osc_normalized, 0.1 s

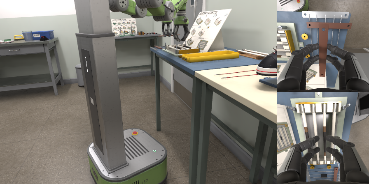R 500 34 913, -1 -1 -100, -93 36 1, 17, tips 18 -16 146, 18 16 146, -18 17 146, -18 -17 147. L 594 301 925, 1 0 -100, 36 93 0, 16, tips 18 16 146, 18 -16 146, -18 -16 146, -18 16 146. Base. Camera -446 -997 1055, 46 81 -35, 86 -51 -6

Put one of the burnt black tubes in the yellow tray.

[-0.002, 0.024, -0.047, 0.000, 0.000, 0.000, 0.73, 0.000, 0.000, 0.000, 0.000, 0.000, 0.000, 0.000, 0.000, 0.000, 0.000, 0.000, 0.000, 0.000, 0.000, 0.000, 0.000, 0.000, 0.000, 0.98, 0.000, 0.000, 0.000, 0.000, 0.000, 0.000, 0.000, 0.000, 0.000, 0.000, 0.000, 0.000, 0.000, 0.000, 0.000]
